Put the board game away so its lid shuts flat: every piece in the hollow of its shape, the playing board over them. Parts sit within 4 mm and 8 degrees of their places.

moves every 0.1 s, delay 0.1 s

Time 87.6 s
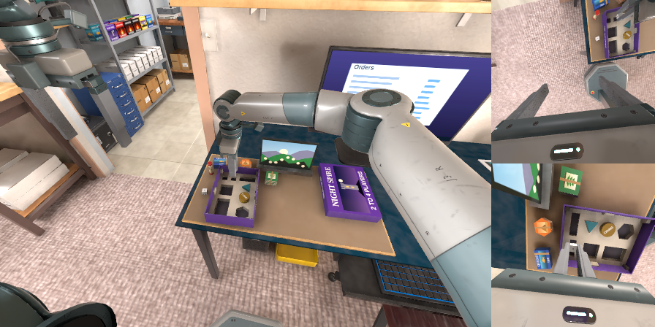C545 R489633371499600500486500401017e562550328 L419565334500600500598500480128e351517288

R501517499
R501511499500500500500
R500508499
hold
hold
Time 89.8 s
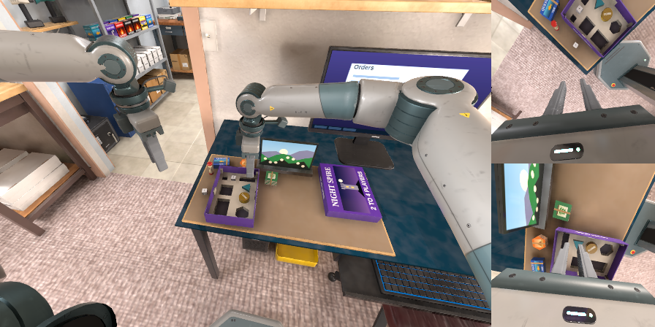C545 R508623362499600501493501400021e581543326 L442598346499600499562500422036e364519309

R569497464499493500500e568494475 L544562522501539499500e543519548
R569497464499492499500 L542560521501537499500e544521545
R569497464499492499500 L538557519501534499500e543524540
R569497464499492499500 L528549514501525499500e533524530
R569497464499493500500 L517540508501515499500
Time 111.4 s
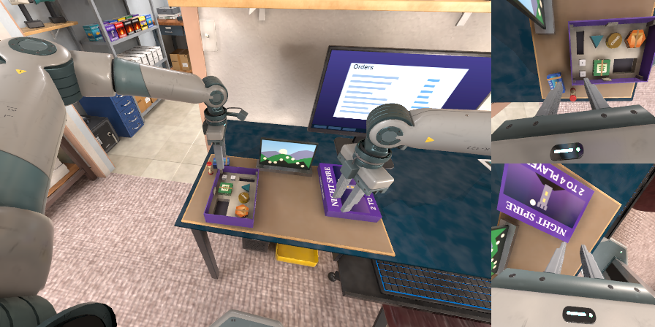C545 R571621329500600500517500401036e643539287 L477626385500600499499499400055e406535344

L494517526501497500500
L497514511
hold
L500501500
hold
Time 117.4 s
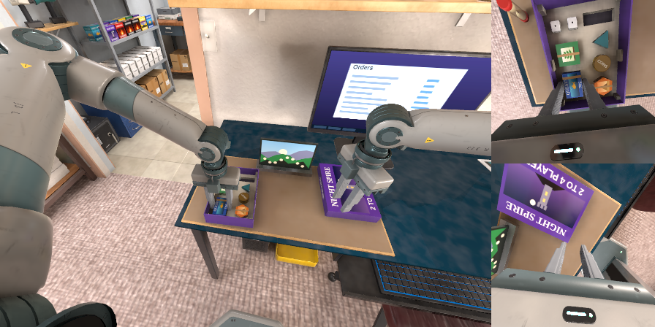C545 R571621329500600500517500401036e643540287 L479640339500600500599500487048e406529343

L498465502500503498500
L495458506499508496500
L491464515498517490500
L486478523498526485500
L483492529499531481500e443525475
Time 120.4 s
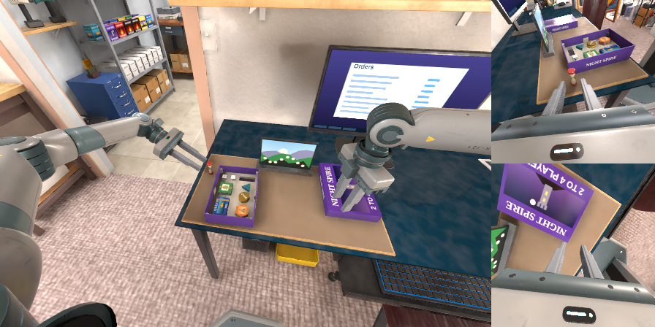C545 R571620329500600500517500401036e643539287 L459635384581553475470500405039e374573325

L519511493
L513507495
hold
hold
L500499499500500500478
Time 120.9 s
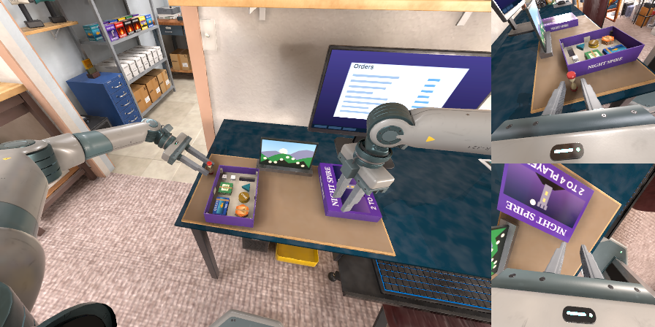C545 R571620329500600500517500401036e643539287 L465639382581553475470500405039e375576326

hold
hold
hold
L500497499
L500486499500500500496
L501472499
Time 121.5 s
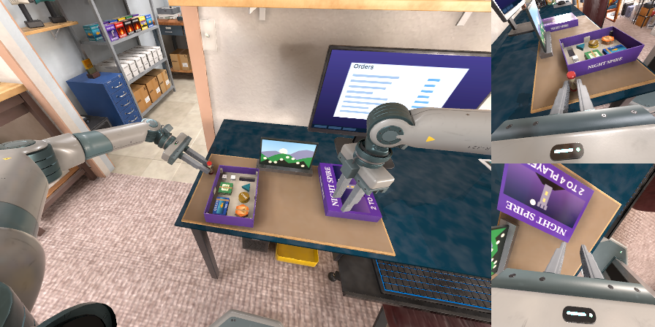C545 R571620329500600500517500401036e643539287 L465639382581553474470500405019e376576326

L503454498501500503500e494474501
L506445497502500507500e493463501
L515452494503499517500
L523470491504499527500
L531487489505499535500
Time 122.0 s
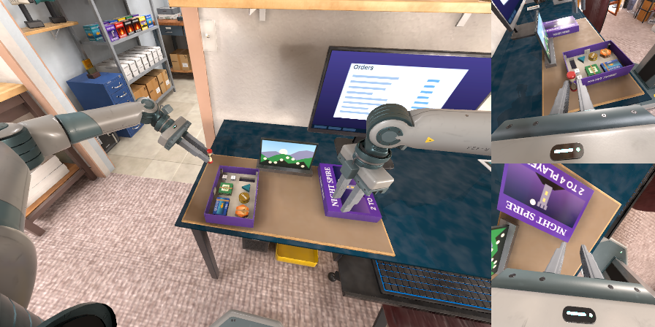C545 R571621329500600500517500401036e643539287 L468621381574563477471499404019e372565326

L531499489507498538500e539450530
L530505489508498539500e551450533
L529506490508497538500e564451535
L528506490508497538500
L528504491509497538500
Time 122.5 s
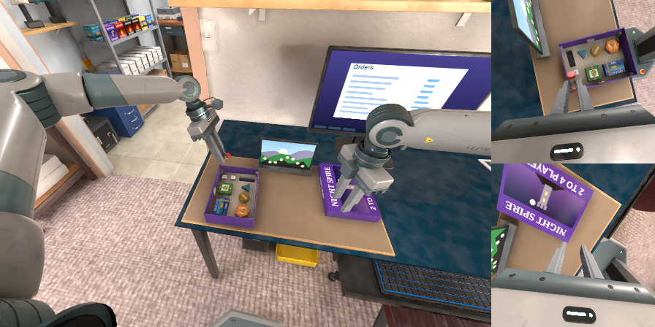C545 R571621329500600500517500401036e643540287 L481622376529595486476493403019e389544338

L527504490509497538500
L527502490510497538500e608469521
L528502489510497538500
L528501489511497537500
L524505491509497531500
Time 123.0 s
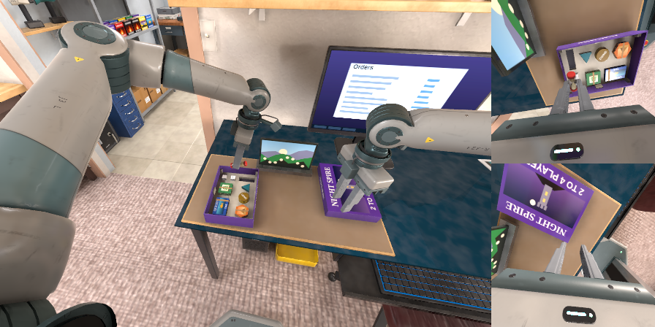C545 R570621329500600500517500401036e642539287 L493623372472596500484496401019e431528348

L518509493507498523500
L509508496504499513500
L503504498
hold
hold
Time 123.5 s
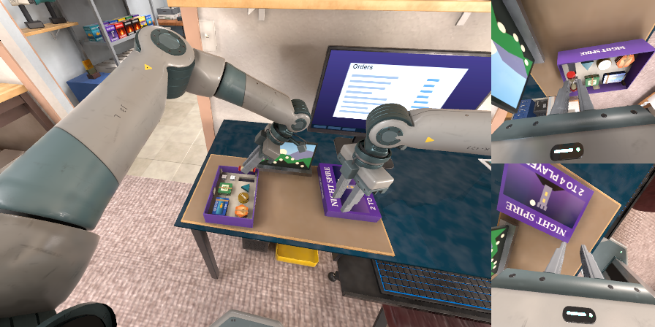C545 R570621329500600500517500401036e642539287 L499626370447585507487500401019e460530348

hold
hold
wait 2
L498500499
hold
hold
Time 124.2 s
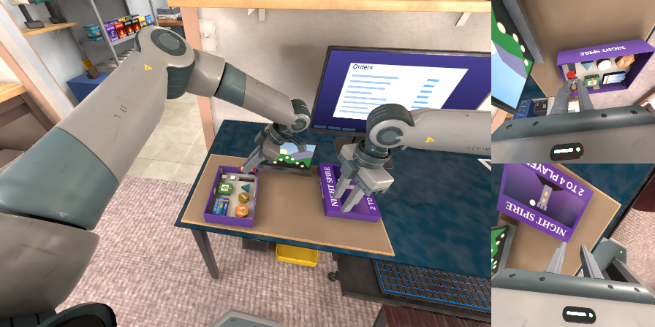C545 R570621329500600500517500401036e642539287 L499626370448585507487500401019e460530348

hold
L499508499
L499518498e508511501
L499527498e509518502
L500528499501501500500
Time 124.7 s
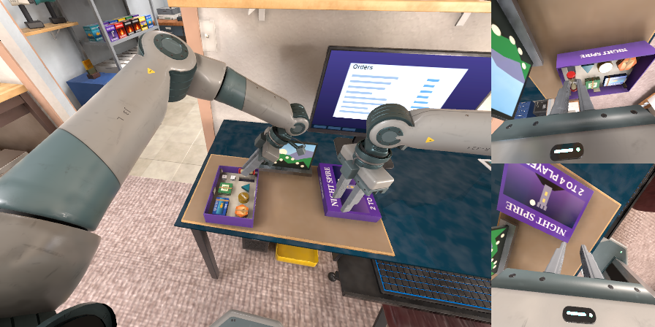C545 R570621329500600500517500401036e642539287 L499630370447585507487500401019e461532348

L500522499
L499515499
L499507499500500500500
hold
hold
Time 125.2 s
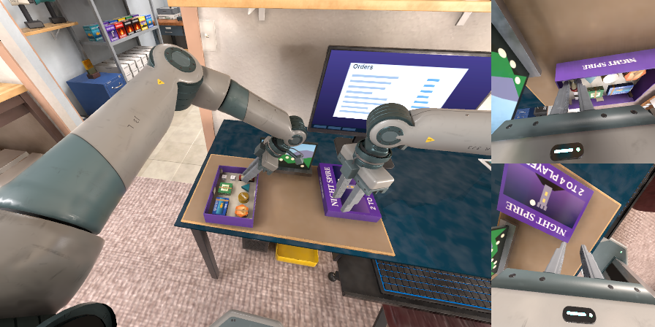C545 R570620329500600500517500401036e642539287 L499638370447585508486500401019e463537349

hold
L499499499500500500510
L499499499500500500505
hold
hold
L499497500
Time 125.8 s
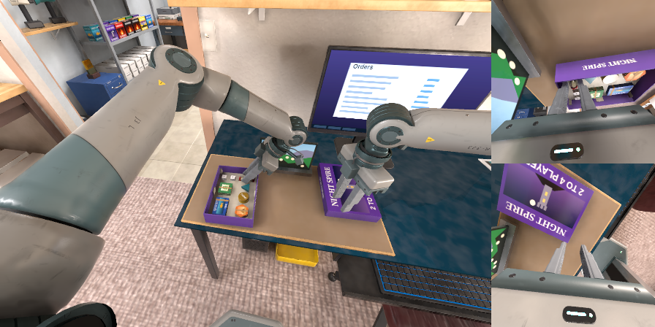C545 R570621329500600500517500401036e642539287 L499638370447584507486500401024e463538349

L499490500
L498479499
L495464497500500498500
L489455494500500495500e474468498
L472461487499500489500e444465499
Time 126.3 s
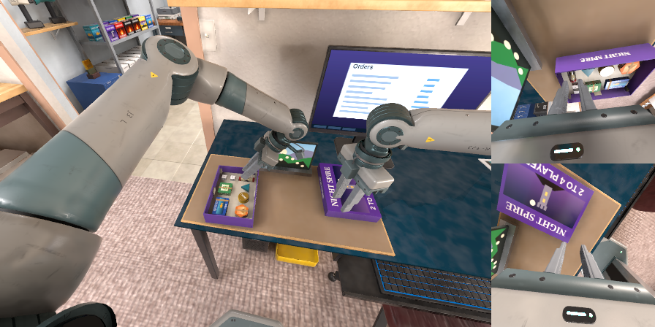C545 R570621329500600500517500401036e642539287 L498630370448585507486500401024e461534348

R497498501 L455475479497500482500e413472498
R491494512500502497500 L442489473496500477500e389484493
R483489526500504493500 L439494471496500475540e379494484
R475483541499507489500 L439497470496500475540e378504474
R470479550499508487500 L441497471496500476540
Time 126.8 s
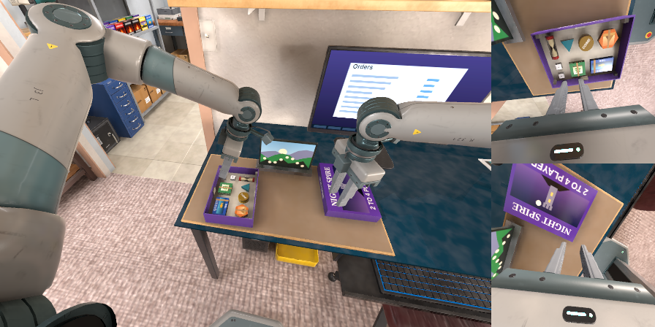C545 R567619335504600499514499401036e638538291 L478621361474597505486501401045e424522346

R467477555499509485500 L450497474496501480515
R466476556500509485500 L462497480497501484500
R467476557501510485500 L478497487498500491500
R468476557501509485500
R468476557501509485500
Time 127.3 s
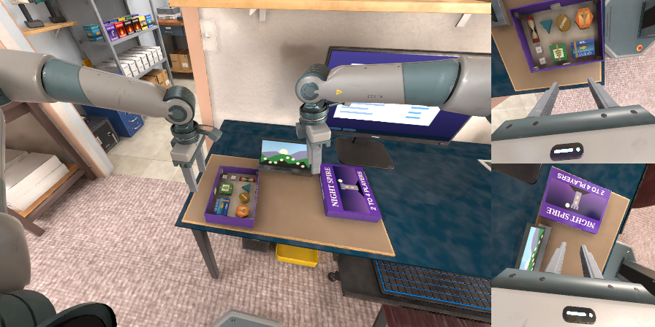C545 R554609359525597495499495400036e610530313 L461621352500600501485501401075e384528331

R469476556502509485500
R470478552503508485500
R472480547503507486500
R478490537503505489500
R485502527502503492500
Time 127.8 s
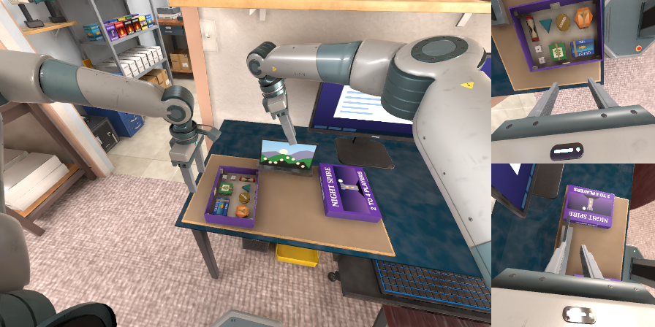C545 R540600382544589491485497401036e571529325 L461621352500600500485500401075e383528330

R494509515502501495500
R499507507
hold
R501500499501500500500
hold
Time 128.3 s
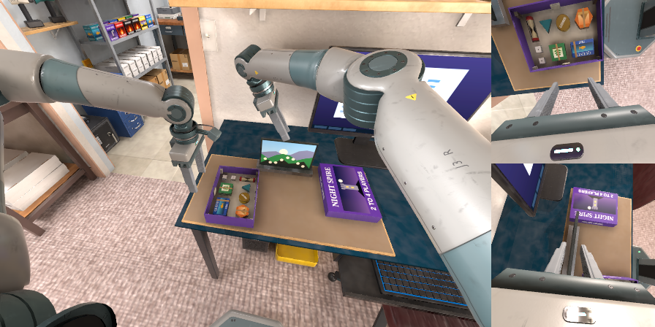C545 R537602388549587491483500401036e556534326 L461621352500600500485500401075e383528330

hold
R503503498
R507509497
R511516497
R513519497
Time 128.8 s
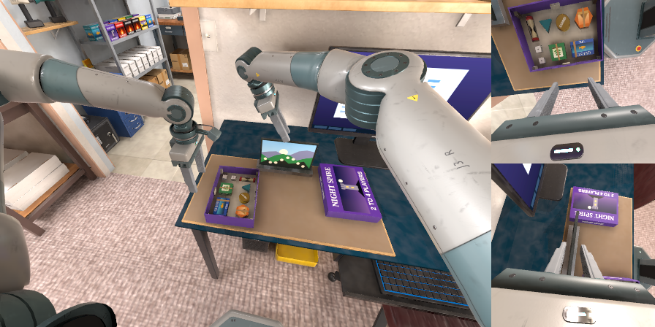C545 R538604388549587492483500401036e557534326 L461621352500600500485500401075e383528330

R513519497
R512517496
R508512497
R505506498500500500464
hold
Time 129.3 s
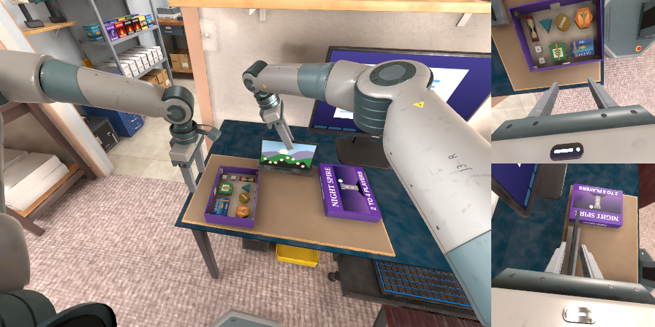C545 R543612387549587492483500401035e562538327 L461621352500600500485500401075e383528330

hold
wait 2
R501493498
R501484498
R497474493501503504500
R491468485501507509500
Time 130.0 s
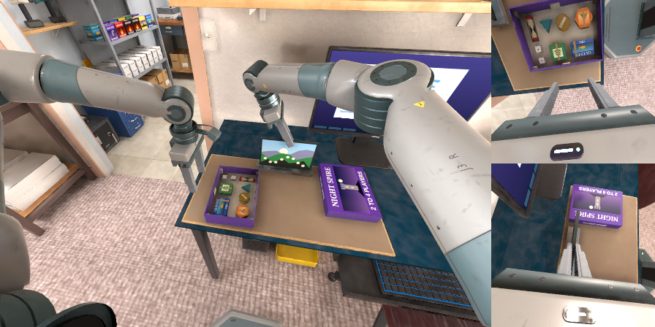C545 R543609387549587491483500401007e563536326 L461621352500600500485500401075e383528330

R483471473501514517500
R477478463500520524500
R472485456498525528500e554495491
R469487453495527530500e556502490
R468486454492527530500e554509489
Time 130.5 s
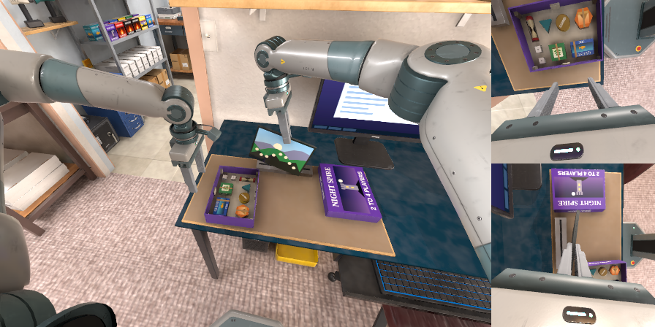C545 R534600374519597484460492409007e583530323 L461621352500600500485500401075e383528330

R468485456490527529500e552515488
R469484461487527528500
R470484465485527528500
R471483471482526528500
R473482475480524527500
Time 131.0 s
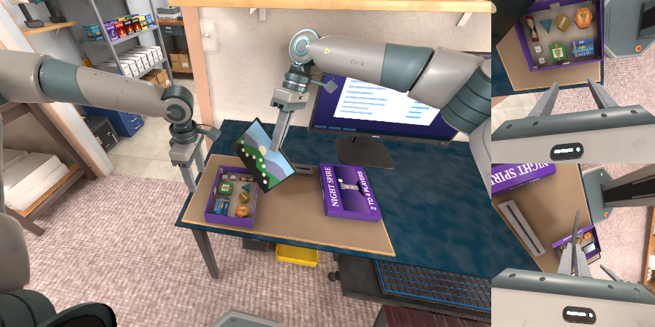C545 R521594359473592472439461431007e601535318 L461620352500600500485500401075e383528330

R476482480480521525500
R479484485481518521500
R481487488480516520500
R481490490478515520500
R482501491477514521500
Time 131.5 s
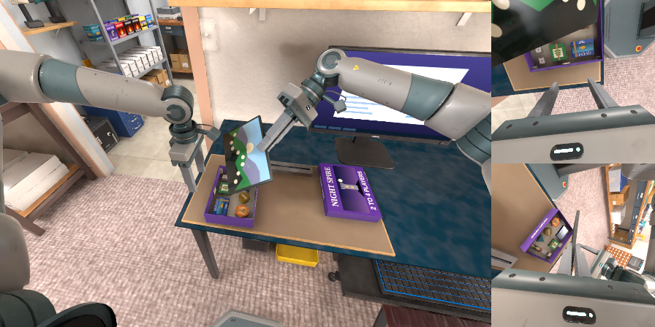C545 R510587350434566464443425467007e613549314 L461620352500600500485500401075e383528330

R483517491477513520500
R487532493481510517500
R491543494487506512500
R495548497493503507500
R498551498e492533496
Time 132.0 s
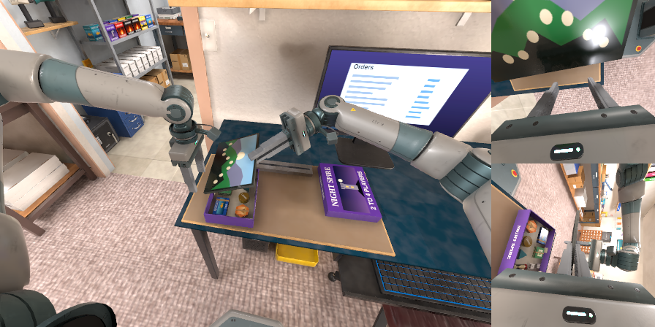C545 R503595348414533461463407501007e617573309 L461620352500600500485500401075e383528330

R499548498
R500542499
R500529498
R501515499
hold
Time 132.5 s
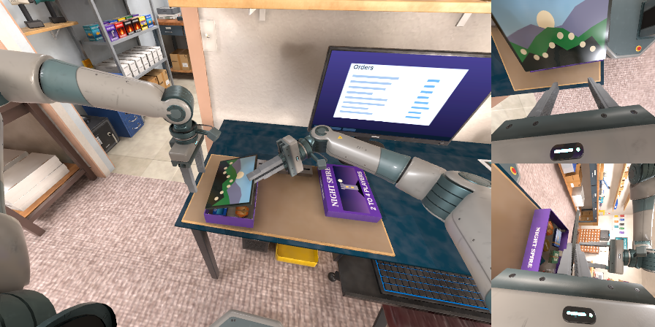C545 R503616347413530461465406505007e615585307 L461621352500600500485500401075e383528330

hold
hold
R499503499
R498509499500500501500
R498513499500500502500
R499513499
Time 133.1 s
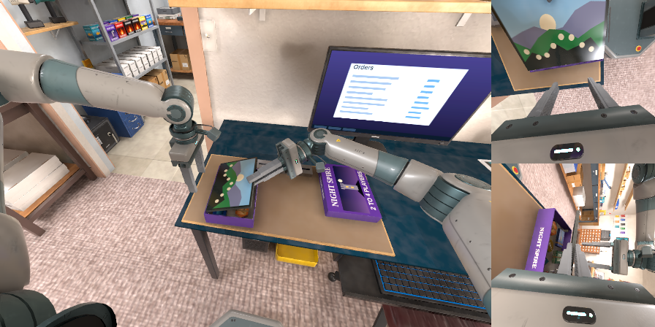C545 R503618347413531461465406504007e614586307 L461621352500600500485500401075e383528330

R500511499500500503500
R500509499
R500506499
R500502499500500501525
hold
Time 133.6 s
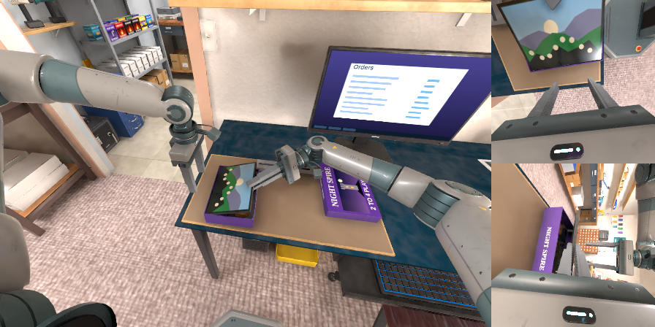C545 R502624347412528461468405505007e612591306 L461621352500600500485500401075e383528330

hold
hold
R501500499500500499500
R500502499500500493500
R499504499499500485500
R498505499498500479500
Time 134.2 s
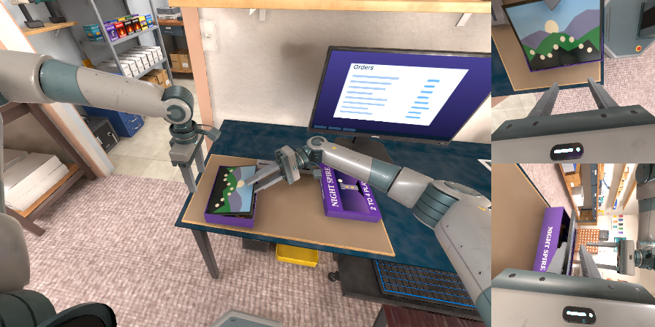C545 R502625348413529461466406505032e612591307 L461621352500600500485500401075e383528330

R499507499497500477500
R500507499497500476500
R501506499497500477500
R503501498498500483500
R506496498
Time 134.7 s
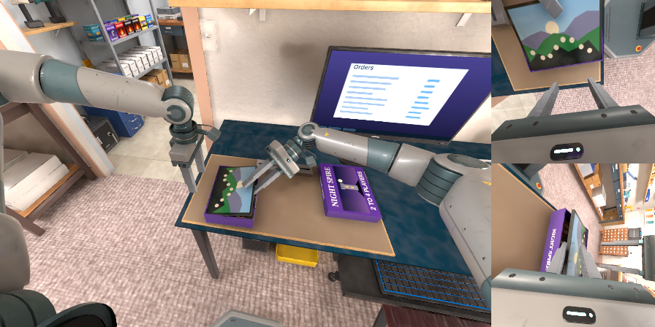C545 R502628348427555459438422508032e609575314 L461621352500600500485500401075e383528330

R509492498500500497500
R510491498
R511492498
R511495497
R512497497
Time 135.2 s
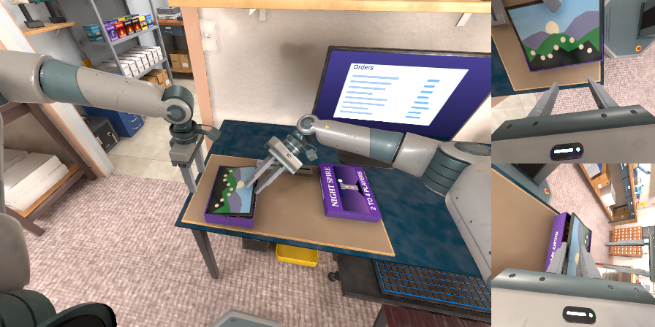C545 R505626347431560459431428509032e609570314 L461621352500600500485500401075e383528330

R512498497
R509498498
hold
hold
hold
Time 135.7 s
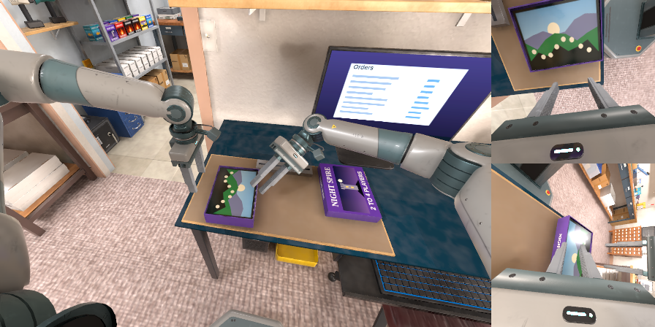C545 R509625347431560459432428509032e613569313 L461621352500600500485500401075e383528330

R505486499500500499500 L519500500
R513475499501500497500 L539501502e538495522
R536476501503501492500e518468493 L560502504e561495532
R559489502505502486500 L571501506500500501500e570494533
R575500503506503483500 L576501506e576498531
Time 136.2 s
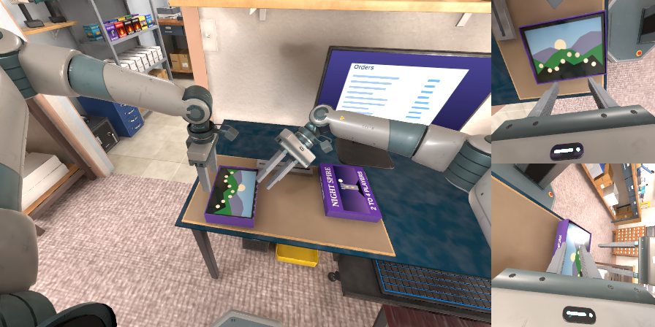C545 R516618347435565461428432508032e616564312 L474621353499600500485500401075e393526336

R579504502506503482538 L577502506501501501500
R580506502507503481500 L577503506
R580505503507503481500 L577502506501500500500e578507517
R580505503507503481500 L576502506501500500500e577509512
R580505504507504481500 L576502507501500500500e577510507
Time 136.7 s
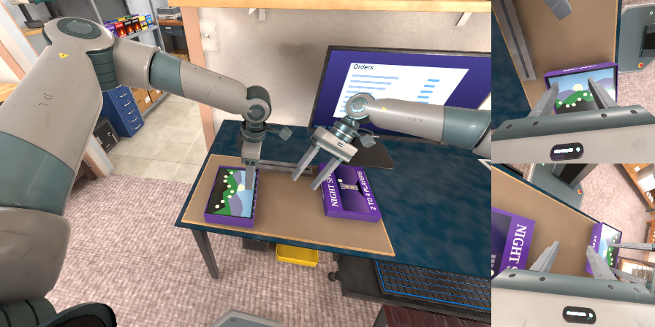C545 R550621348453583471412453507070e630550301 L508623356497600500485500401075e426526347

R580505503507504481500 L576503506501500501500e577512502
R580503504508504482500 L576502507e577513497
R580503504508504482500 L576501506e577516493
R580503504508504482500 L575502507501500500500e576518488
R580503504509504481500 L572503506
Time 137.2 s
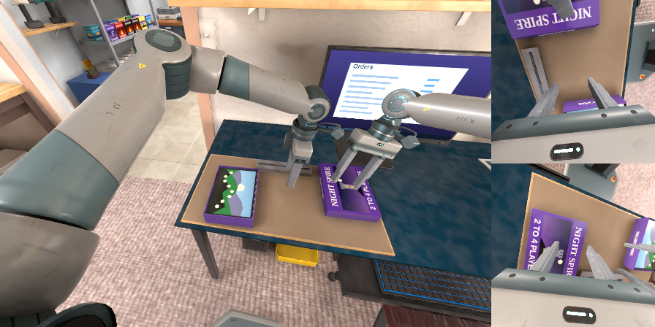C545 R585623350476596484403477509070e641542289 L541624359495600500485500401075e460531348

R579502504509504482500 L566506506501500500500
R577503503509504482500 L550512505
R570504503508504484500e512496481 L531517503
R553511502506503488500 L513514503
R533516502504502492500
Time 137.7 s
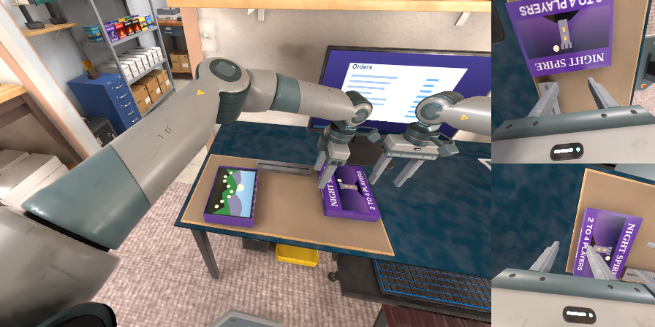C545 R619625352500600497401501514070e648539278 L565629361494600500485499401075e487540341

R514514501
hold
L499499499
R499499499
hold
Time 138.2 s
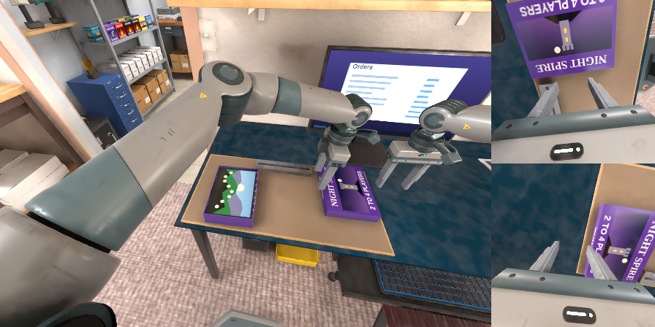C545 R625630352505600499401505515070e650540276 L565630361495600501485500401075e488542341

hold
hold
R498498499
R497498499
hold
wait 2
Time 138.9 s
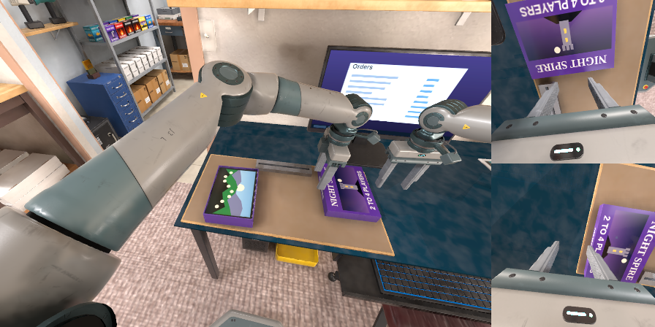C545 R625629352505600499401505515070e650540276 L565630361495600501485500401075e488542341

R498506499 L499506499
R498513499 L500513499
R498519499 L500520499500501501500e508515497
R499520499 L501520500e510515496
R498518499501500499500 L501518499e509513496
R496515499 L502515499
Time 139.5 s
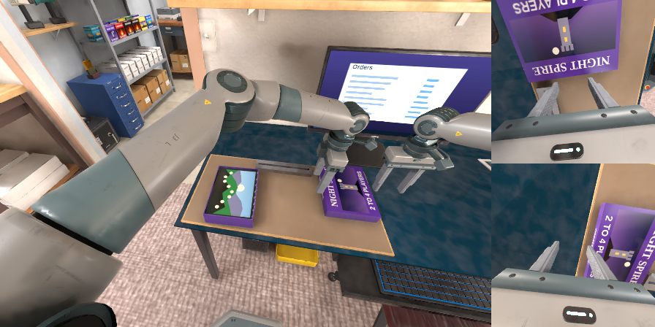C545 R624636352505600499401505515070e649543277 L566636361494600501484500401075e490546340

R494509500 L503510498
R493504500 L504505498
R493501500 L505501498
R493499500 L505499498
R494496500 L505496498
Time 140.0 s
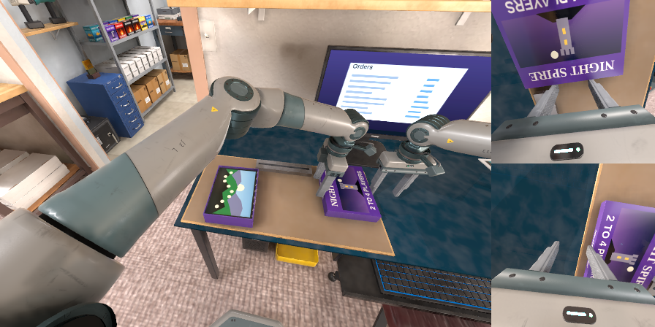C545 R623640353506600500401506515069e649544278 L567640361494600501485500401075e492549339

R494491500 L504491498
R494480500 L504480498
R493468500 L502468497
R487458500 L496459497e492477502
R479456499 L488456496e484472505
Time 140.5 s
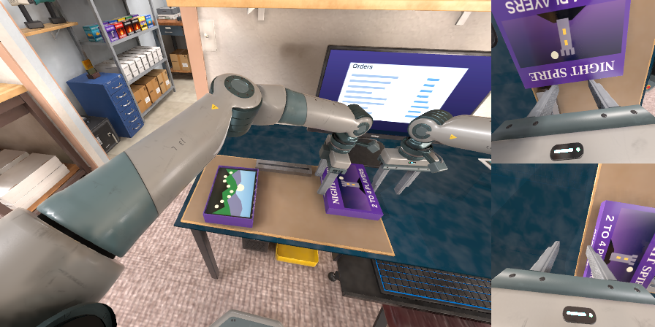C545 R623635352507600500401507515068e649542277 L567636361493600501484500401075e492546339

R463464499 L472465496499500498500e468471511
R448476498e485484518 L458477495
R437487498499499501500 L446488494
R432493498 L441494494
R431496497 L440497493499499498500
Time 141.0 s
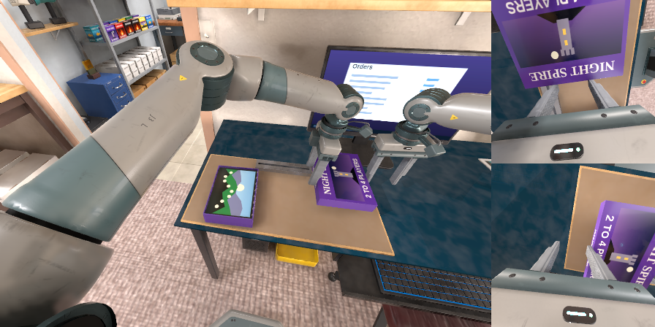C545 R609622352507600499401507515068e645534281 L554623361494600501485500401075e477534344

R431497496 L440498493e440491511
R430497496500499501500 L440498493e441492508
R430497496 L439498494498500499500e441494505
R430498496 L439498494e440495502
R430498497 L439499494e440496499
